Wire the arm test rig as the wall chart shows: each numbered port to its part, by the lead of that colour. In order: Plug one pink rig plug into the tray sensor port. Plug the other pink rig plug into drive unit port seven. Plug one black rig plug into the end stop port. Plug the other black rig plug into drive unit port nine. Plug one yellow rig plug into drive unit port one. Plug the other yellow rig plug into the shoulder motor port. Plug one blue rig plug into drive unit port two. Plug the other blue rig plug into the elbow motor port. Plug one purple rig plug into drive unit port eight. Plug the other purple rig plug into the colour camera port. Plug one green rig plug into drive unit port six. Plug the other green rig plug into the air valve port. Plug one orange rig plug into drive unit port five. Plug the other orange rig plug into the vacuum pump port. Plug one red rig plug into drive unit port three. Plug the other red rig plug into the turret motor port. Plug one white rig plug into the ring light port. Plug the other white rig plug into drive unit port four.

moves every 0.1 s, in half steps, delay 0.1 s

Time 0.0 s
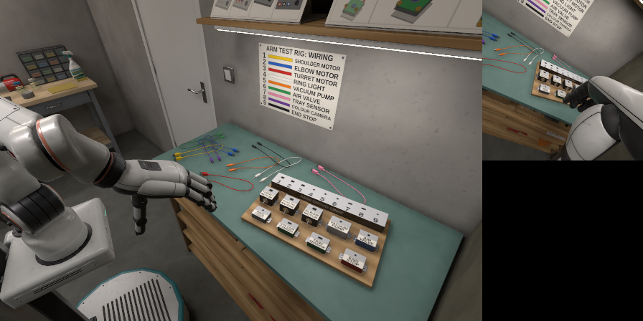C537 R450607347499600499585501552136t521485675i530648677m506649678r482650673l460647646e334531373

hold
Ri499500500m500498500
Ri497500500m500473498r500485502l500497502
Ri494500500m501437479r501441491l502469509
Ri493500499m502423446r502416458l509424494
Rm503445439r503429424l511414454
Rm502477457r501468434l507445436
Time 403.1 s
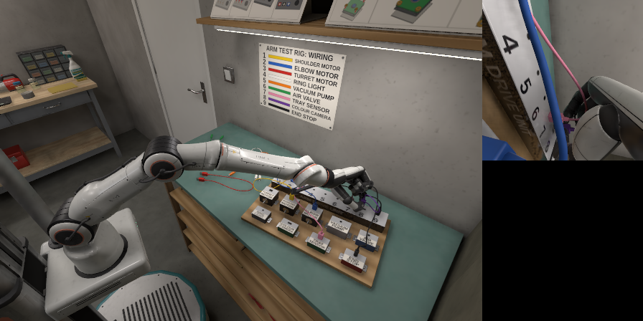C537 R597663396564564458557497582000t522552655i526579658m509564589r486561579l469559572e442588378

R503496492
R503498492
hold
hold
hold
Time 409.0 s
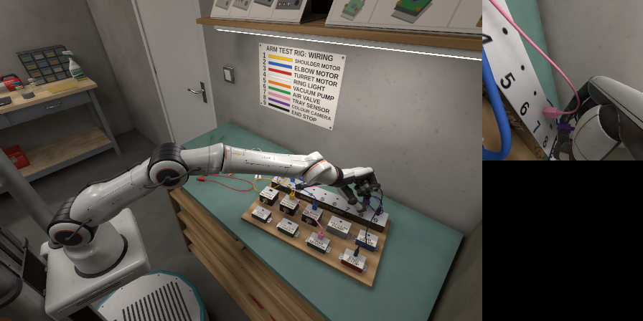C537 R598661394557572461560496580000t521552655i526580658m509564588r486562579l468559572e444592376

R499496494495498496500
R499496494495498496500
R499496494495498496500
R500496496495498496500
R500496496
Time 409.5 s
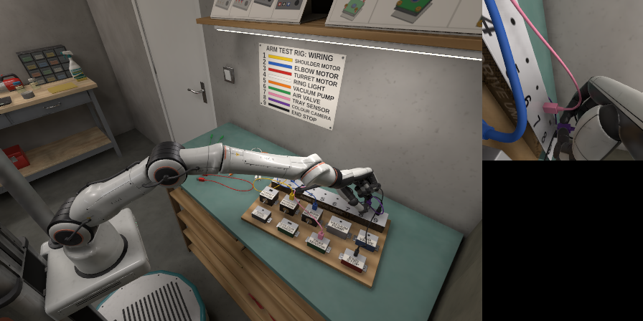C537 R599661392560568459558498581000t521552655i526580658m509564588r486562579l468559572e444591376

R499498498499500498500
R497500499499500498500
R497502499
R497502499
hold
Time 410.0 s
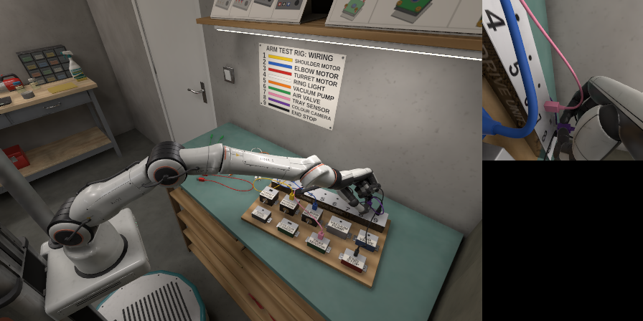C537 R599661392561567458558498581000t521552655i526580658m509564588r486562579l468559572e444591376

R497500499
R498500501
R497502499
R497502499
R496500502
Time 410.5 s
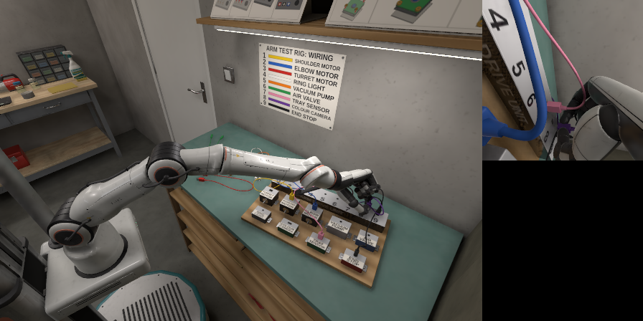C537 R599662392561567458558498581000t521552655i526580658m509564588r486562579l468559572e444591376

R496498505
R494498505
R494498505
R493498508
R493498508
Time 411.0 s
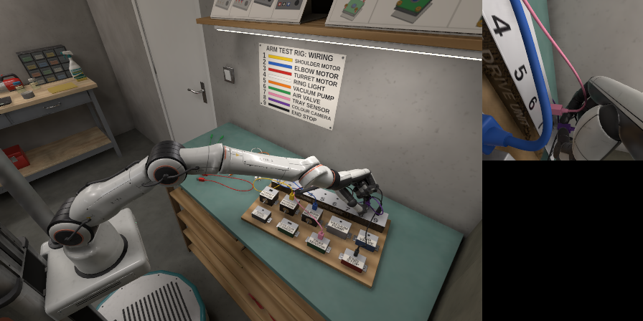C537 R599663393561567458558498581000t521552655i526580658m509564588r486562579l468559572e443591376

R493498508
R493498508500498500500
R493498508
R493498508502500499500
R491498509
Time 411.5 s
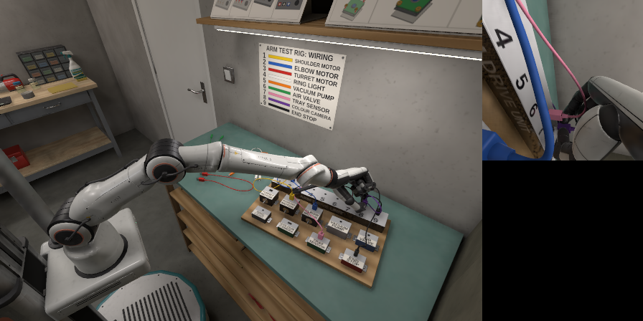C537 R597663395562567459557497582000t521552655i526580658m509564588r486562579l468559572e443589377

R490498507
R495496503
R500496496
R503496492
R504496491
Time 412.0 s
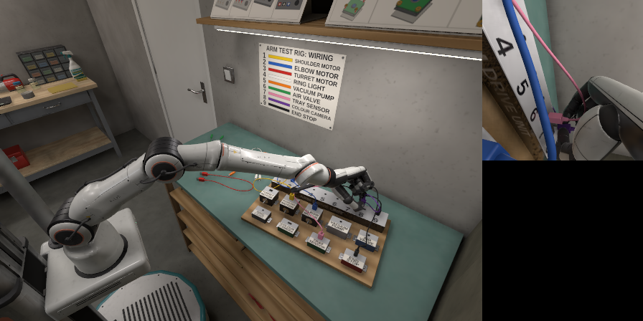C537 R597663396562567459557497582000t521552655i526580658m509564588r486562579l468559572e442588378

R504496491
R502498490
R501498493
hold
hold
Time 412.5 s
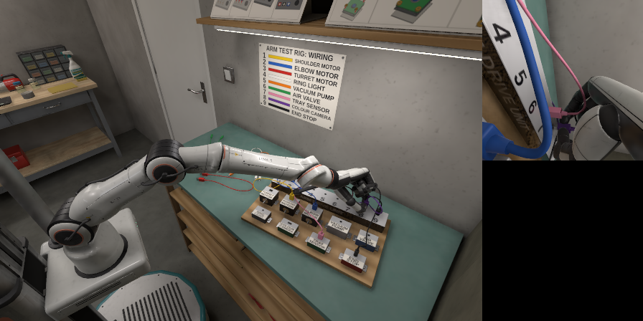C537 R598662394562567459557497582000t521552655i526580658m509564588r486562579l468559572e443590377

hold
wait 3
R497498499498500501500
R497500499
R498502501
R497504499
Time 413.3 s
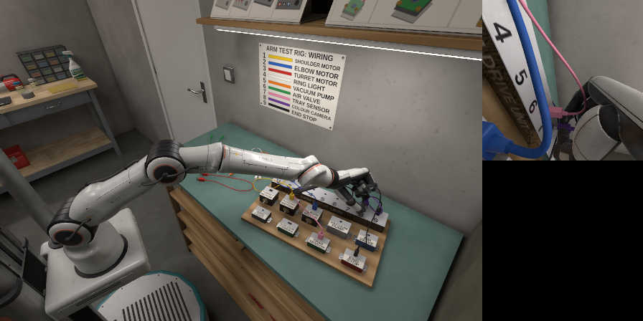C537 R598663394562567459557498582000t521552655i526580658m509564588r486562579l468559572e443590377

R497506499t505512495i503487493m500500501r499499500
R496508497
R496508497t505514494i503485492
R495508496t505516492i502483490
Rt505518491i503482489
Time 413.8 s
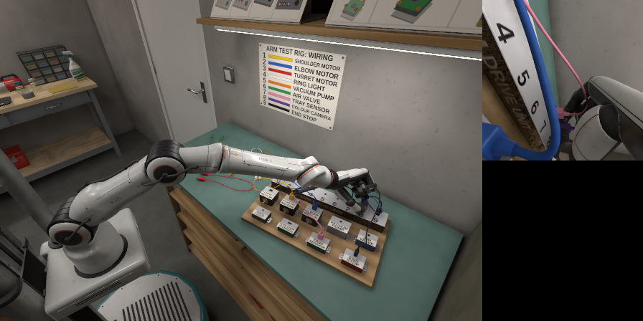C537 R598663394562567459557497582000t521553654i526580658m509564589r485561579l468559572e443590377

Rt506520490i504480488
Rt506522488i505478486
hold
Rt506522489
R496506497
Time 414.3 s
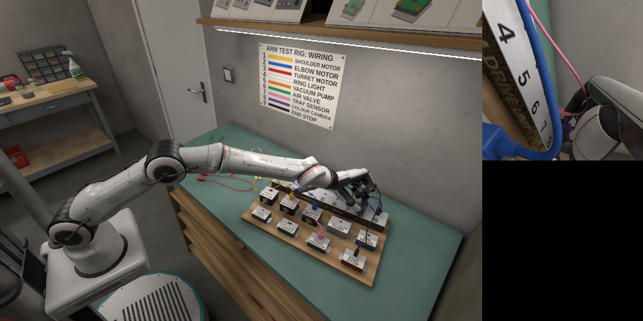C537 R598663394562567459557497582000t521553654i526580658m509564589r485561579l468559572e443590377

R496508497
R497510495
R499512494
R499514494
R499516494
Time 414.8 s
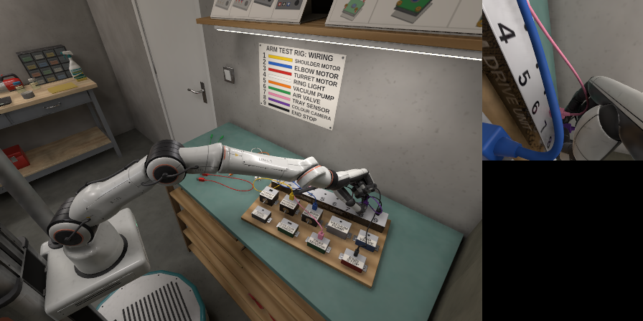C537 R598664394562567459557497582000t521553654i526580658m509564589r485561579l468559572e443590377

R497516495
R496518493
R495520491498502501500
R497522490
R500524491499500503500
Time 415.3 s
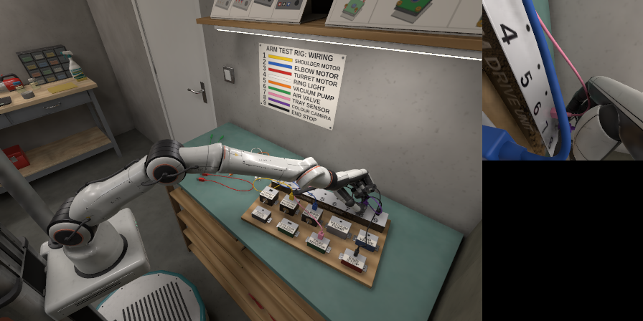C537 R598664394562566458558497581000t520553654i526580658m509565589r485561579l468559572e443590377

R499524494
R497526495
R497526495
R497526495
hold
R499498498500500500500
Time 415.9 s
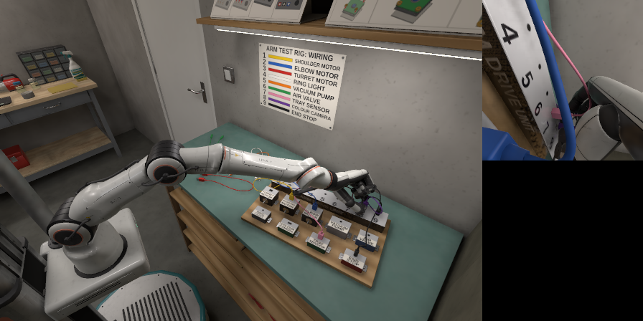C537 R598664394562567458558497581000t520553654i526580658m509565589r485561579l468559572e443591377

hold
hold
hold
hold
hold
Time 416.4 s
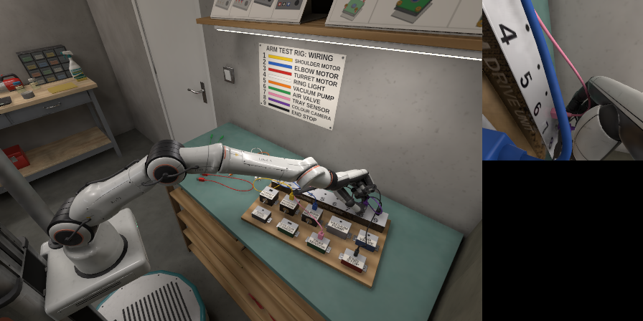C537 R598664394562567458558497581000t521553654i526580658m509564589r485561579l468559572e443590377

R498502496
R499506494
R498508492
R499510489
R499512489
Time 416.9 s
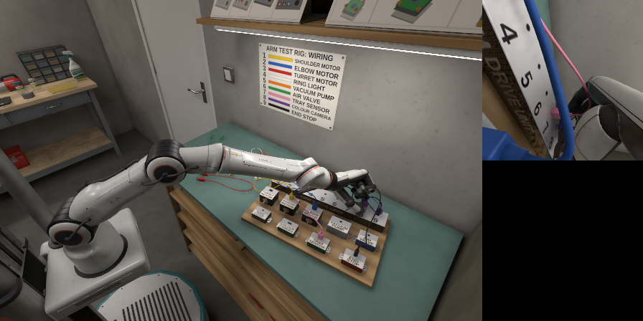C537 R598664394562566459558496581000t521553654i526580658m509564589r485561579l468559572e443590377

R499512489
R500514491
R501514493
R500514496
hold
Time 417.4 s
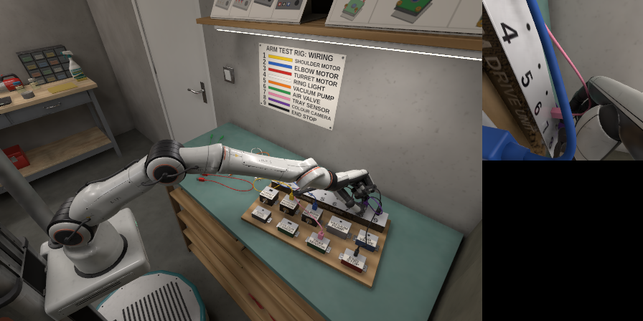C537 R598664394562566459558496581000t521553654i526580658m509564589r485561579l468559572e443590377

R499516494
R495516491
hold
hold
R498518492
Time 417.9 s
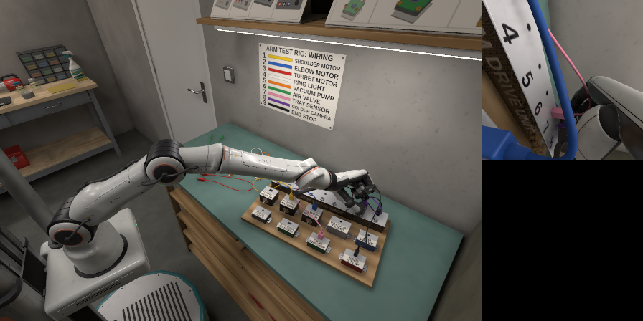C537 R598664394562566459558496581000t521553654i526580658m509565589r485561579l468559572e443590377

R501518493
hold
R501518493
hold
R499520489
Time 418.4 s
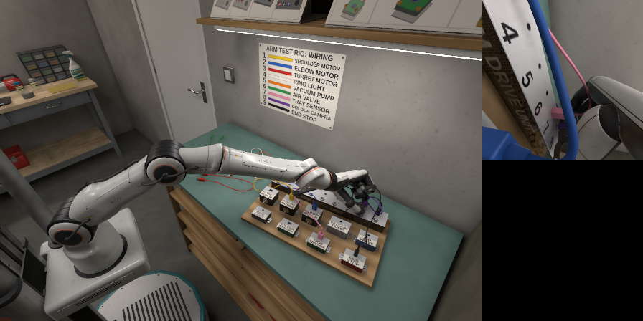C537 R598664394562566459558496581000t520553654i526580658m509565589r485561579l468559572e443591377

R498520488
hold
hold
R499506494
R499492498500500500500
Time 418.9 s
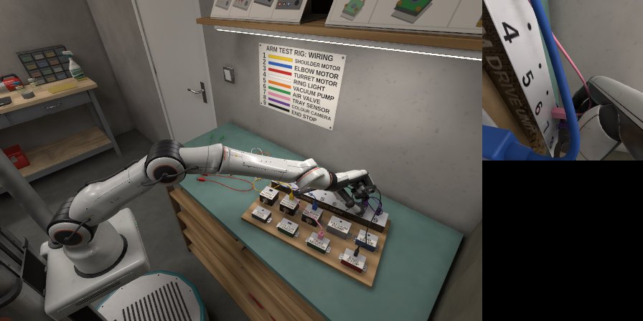C537 R598664394563566459558496581000t521553654i526580658m509565589r485561579l468559572e443590377

R500488500
R499484498
R499484498
R499486498
Rt505518491i504481489m500500499r500501499
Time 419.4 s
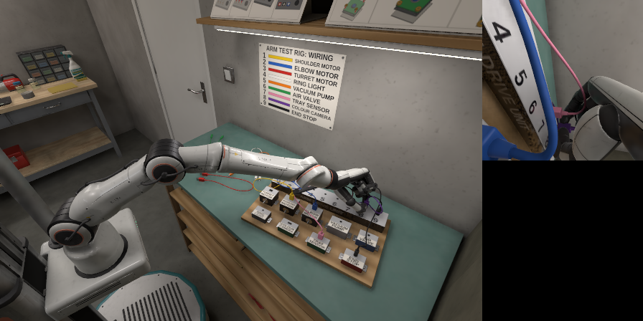C537 R598662394562566459558496581000t521553655i526580658m509564589r485561579l468559572e443589377

Rt505514494i503485492m500500498r500501498l500501499
Rt504511495i502488494
Rm500500499
R497496499t504511495m500500501r500500501l501500501
hold
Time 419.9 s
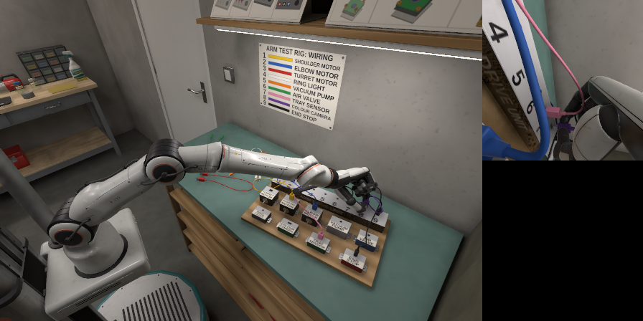C537 R598662394562566459558496581000t521553655i526580658m509565587r485562578l468560571e443589377

R496496500
hold
hold
hold
R499496498
R500496496
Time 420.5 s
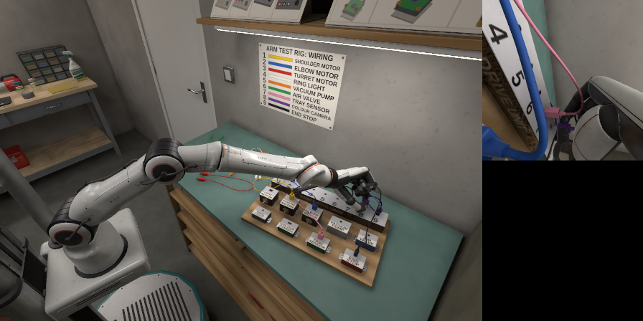C537 R598661394562566459558496581000t522553655i526580658m509564588r486562579l468560572e442589377

R500496496
R502496495498500501500
R502496495
R502496495
R500496496498498501500
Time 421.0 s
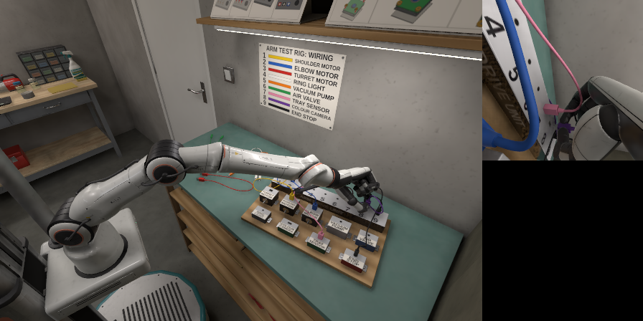C537 R599661393562566458558497581000t522553655i526580658m509564588r486562579l468560572e443590376

R499496494
R500498496501500502500
hold
R499500498
R497500499
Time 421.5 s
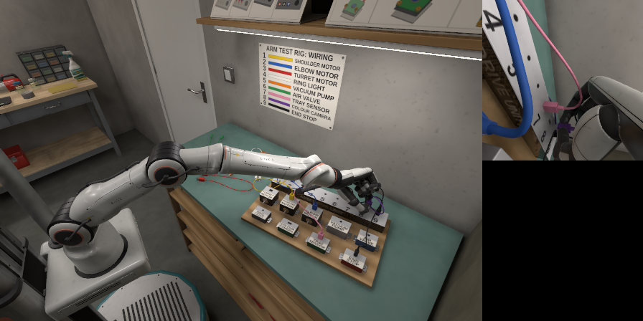C537 R599661392561567458558498582000t522553655i526580658m509564588r486562579l468560572e444591376

R497502499
hold
R497500499
R497500499
R497502499
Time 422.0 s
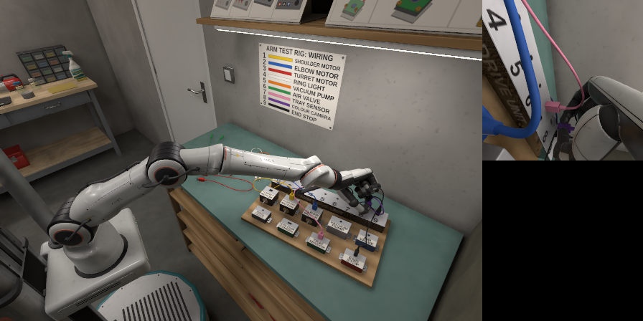C537 R599662392561567458558498582000t522553655i526580658m509564588r486562579l468560572e444591376

R497502499
R496500502
R496498505
R495498507
R494498505
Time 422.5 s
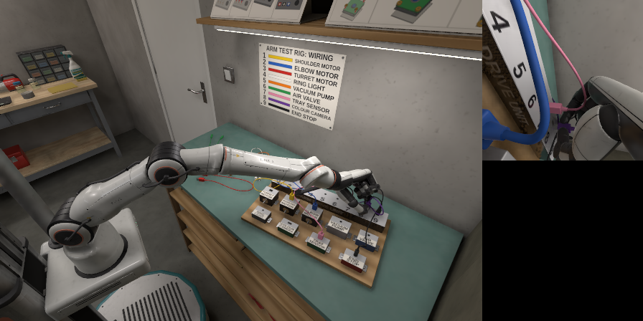C537 R599663392561567458558498582000t522553655i526580658m509564588r486562579l468560572e444591376

R492496506
R493496508
R493498508
R493500508500498500500
R493498508
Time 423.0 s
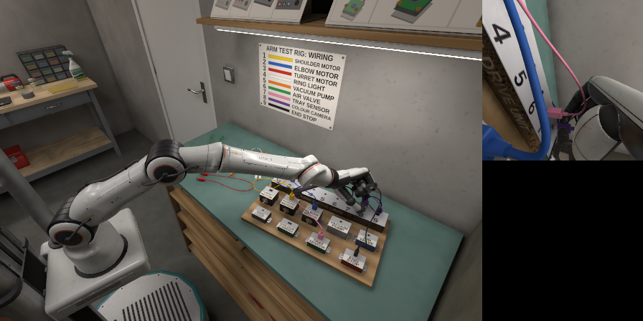C537 R598663394562567459558498582000t522553655i526580658m509564588r486562579l468560572e443590377

R493498508
R493498508
R491498509502500499500
hold
R500496496
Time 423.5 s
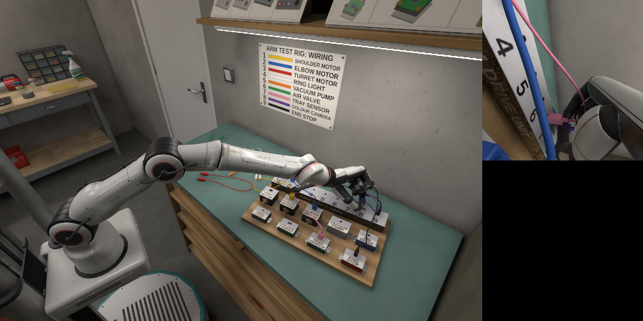C537 R596663397562567459557497582000t522553655i526580658m509564588r486562579l468560572e442589378

R504496491
R503498489
R502498490
R503496492498500501500
R502496495
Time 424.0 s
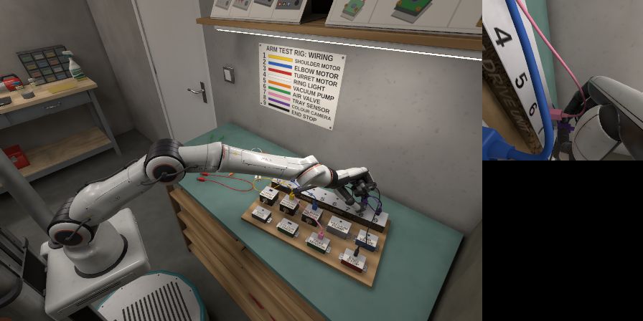C537 R598662395562567459557497582000t522553655i526580658m509564588r486562579l468560572e443589377

hold
hold
R497498499
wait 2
R497498499501502497500
R497500499
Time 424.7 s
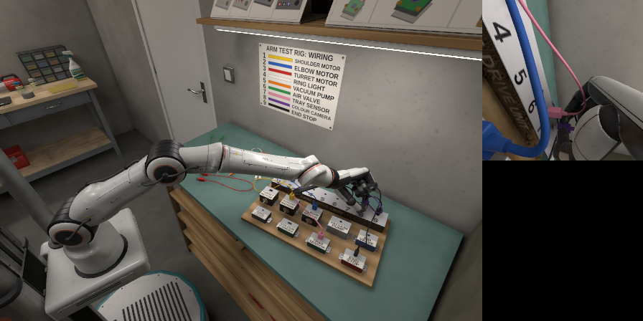C537 R598662394562567459557498582000t522553655i526580658m509564588r486562579l468560572e443590377

R497502499
R497504499
R497506499
R496506497
R496508497t504513494i503486492l501499500
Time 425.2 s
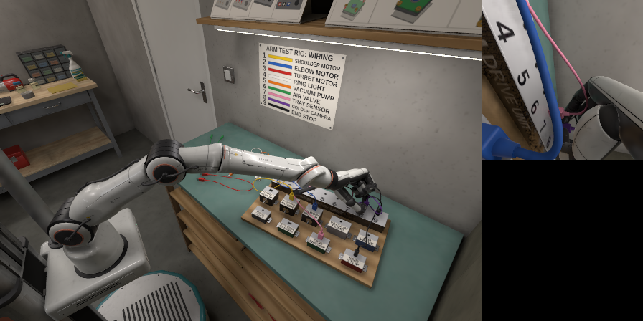C537 R598663394562566459558497582000t521553655i526580658m509564588r486562579l468560572e443590377

R496508497t504515493i503484491
Rt505517492i504482490
Rt505519490i504480488
Rt506521489i505478487
Rt506522489i505478486
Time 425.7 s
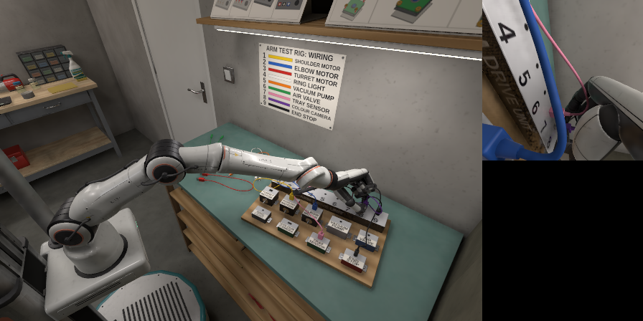C537 R598663394562566459558496582000t521553654i526580658m509565588r486562579l468559572e443590377

hold
hold
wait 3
R497506495
R497508495
R499510494
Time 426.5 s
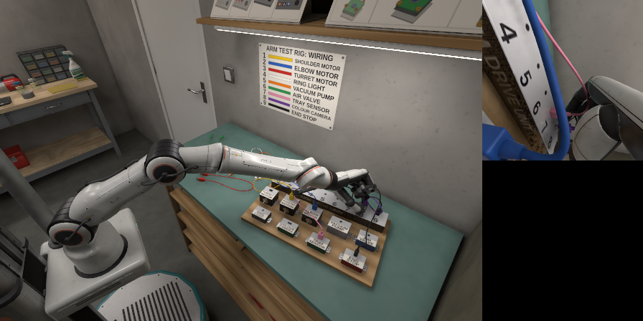C537 R598664394563566459558496582000t521553654i526580658m509565588r486562579l468559572e443590377

R499512494
R497514495
R497516495
R496518493
R496520493
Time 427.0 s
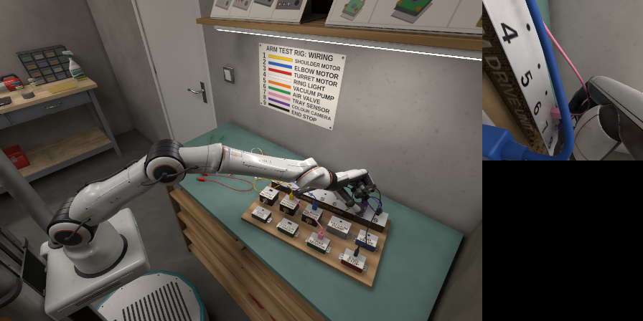C537 R598664394563566459558496582000t521553654i526580658m509565588r486562579l468559572e443590377

R500524491
R501522493
R497524495
R498526496
R498526496497500504500
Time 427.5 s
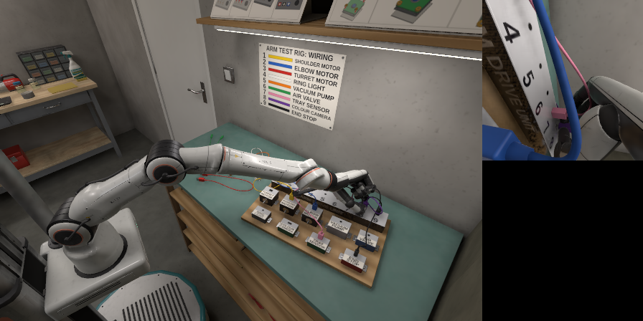C537 R598664394563566459558496581000t520553654i526580658m509565588r486562579l468559572e443590377

R499498498500500500500
hold
hold
hold
hold
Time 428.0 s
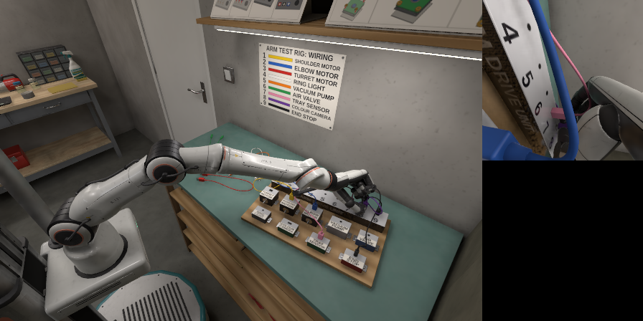C537 R598664394563566459558496581000t521553654i526580658m509565588r486562579l468559572e443590377

hold
R497494499
R497490499
R497486499
R497484499
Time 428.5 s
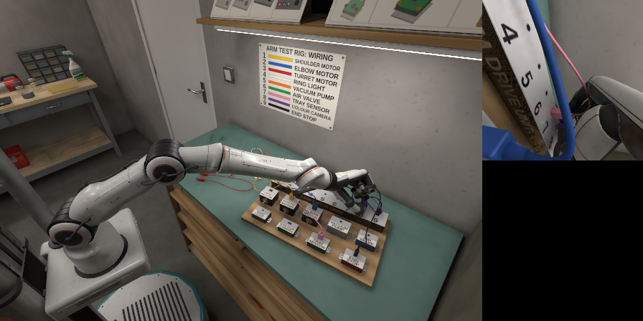C537 R598664394563566459558496581000t521553655i526580658m509565588r486562579l468559572e443590377

R497486499
R497490499t506518491i504481489
Rt505514494i503485492m500500499r500501498l500501499
R497494499t504511496i502488494
Rr500500499
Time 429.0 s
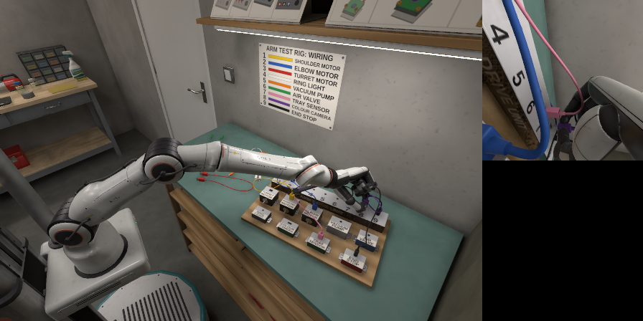C537 R598661394563566459558496581000t521553655i526580658m509565588r486562578l468560571e442588377

Rt504511495m500500501l501500501
R498496501
R498480501503502496500
R498464501505504493500
R498448501510506488500t504512494i502487493r500500501
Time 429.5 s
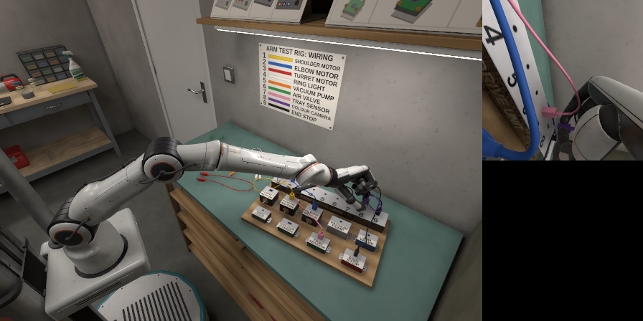C537 R598659394564565459559494581000t522552655i526580658m509564588r486562578l468560572e442588377

R497444504512508485500t504511495i502488494
R499440503515512481500t504512494i503487493
R499444503516516478500t504514494i503485492
R501452502516516478500t504516492i503483490
R501458502512516480500t505518491i503482489
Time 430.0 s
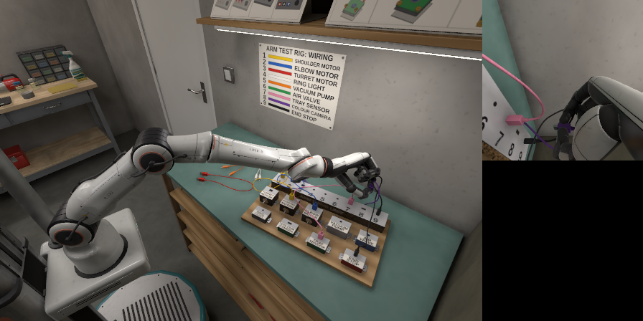C537 R599643396570560461564473572000t522552655i526579658m509565589r486562579l468560572e437581377

R500466500509516482500t505521489i504480487
R497474499508514485500t506523488i505478486
R497480499506510490500t505522488
R498484496503506494500
hold
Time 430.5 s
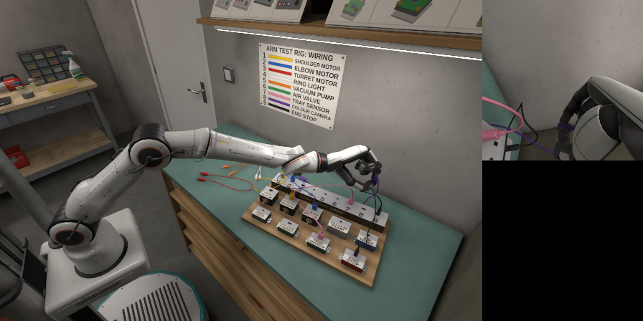C537 R600635396573554458567458561000t521553655i526580658m509565589r486562579l468560572e435579380

Rt506518491i504481489r499500499
R498498501499500498500t505514494i503485492m500500498r499501498l500500499
Rt505511495i503488493m500500499
Rr500500499l501500500
Rm500500501r500499501
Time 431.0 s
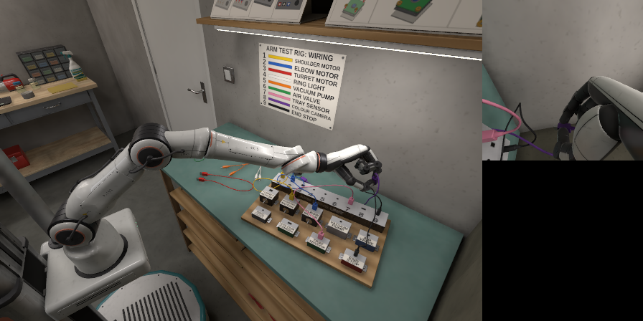C537 R600635396573553457567457561000t522553655i527579658m509565587r485562578l468560571e435579380

R497498499
hold
R497500499
hold
hold
hold
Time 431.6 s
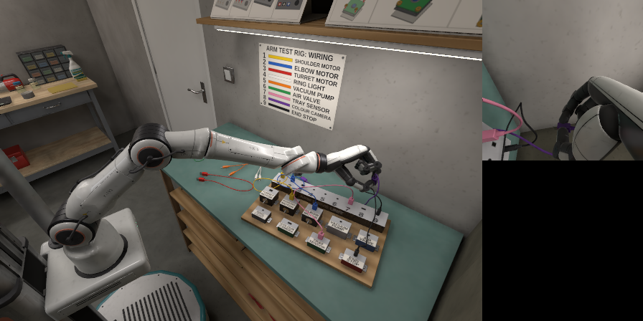C537 R600635396573553457567457561000t522553655i527579658m509565588r485561579l468560572e435579380

hold
R496496500
R494496501 B501499500
R493498504 B502497500
R491500505 B502496500
R488498504 B503496500
R484496504 B504495500
